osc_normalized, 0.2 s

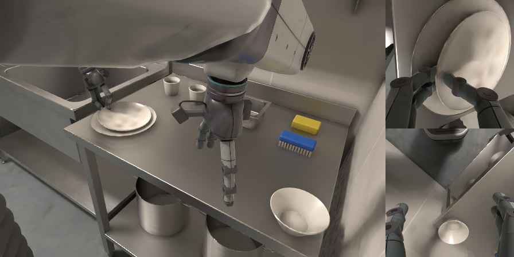R 566 9 235, 0 0 -100, 0 100 0, 126, tips 0 -75 146, 12 74 147, -12 74 147. L 327 610 42, 36 -30 -88, 67 -57 47, 0, tips 0 -1 141, 12 -17 147, -12 -16 147. Camera 430 -330 560, 21 80 -56, 97 -22 5

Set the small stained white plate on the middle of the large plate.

[0.000, 0.000, 0.000, 0.000, 0.000, 0.000, -1.00, 0.000, 0.000, 0.000, 0.000, 0.000, 0.000, 0.000, 0.000, 0.000, 0.000, -0.001, 0.001, 0.000, 0.000, 0.000, 1.00, 0.000, 0.077, 0.051, 0.000, -0.073, 0.034, 0.000, -0.088, 0.043]
